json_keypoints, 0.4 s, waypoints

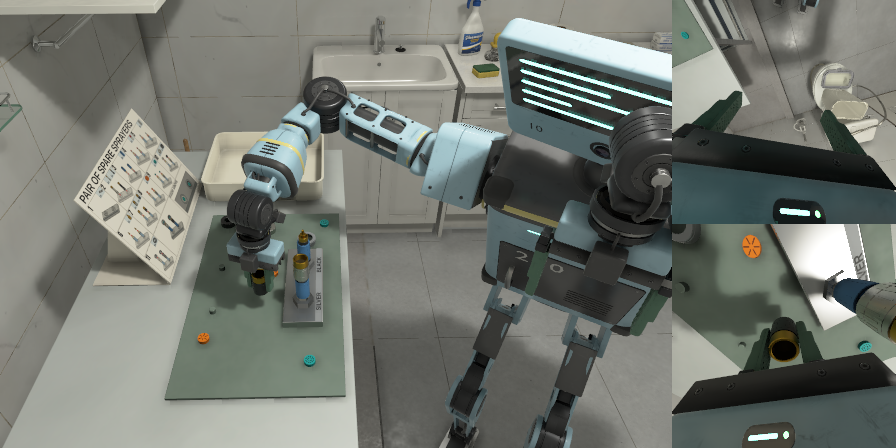R 354 -572 89, 0 0 -100, -24 97 0, 34. L 431 23 450, 0 0 -100, 0 100 0, 110. Base. Camera 931 -19 912, -65 -40 -64, -52 85 0
{"right": {"points": [354.0, -571.9, 208.9, 360.7, -598.6, 89.0, 347.8, -546.1, 88.8]}, "left": {"points": [431.4, 22.6, 570.1, 431.4, 87.7, 450.1, 431.4, -42.3, 450.0]}, "base": [0.0, 0.0, 0.000]}

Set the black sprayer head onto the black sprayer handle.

{"right": {"points": [306.5, -567.1, 264.1, 318.6, -588.6, 144.1, 293.5, -546.3, 144.1]}, "left": {"points": [431.0, 22.6, 570.0, 431.1, 87.7, 450.0, 431.1, -42.3, 450.0]}}
